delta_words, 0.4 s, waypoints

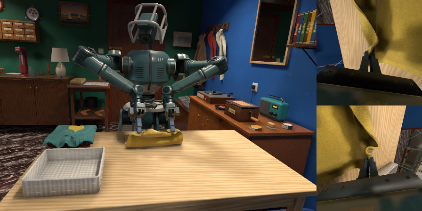R -72 344 902, 13 76 -64, 34 -64 -69, 4. L 87 347 949, 13 77 -62, 4 62 78, 7. Base. Camera 1229, 1 23 97, 100 -5 0

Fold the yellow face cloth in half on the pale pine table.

R left 4 up 1 away 14 tipnear 1 ccw 5 tipleft 4 close 2 L left 2 up 2 away 14 cw 5 tipright 4 open 1
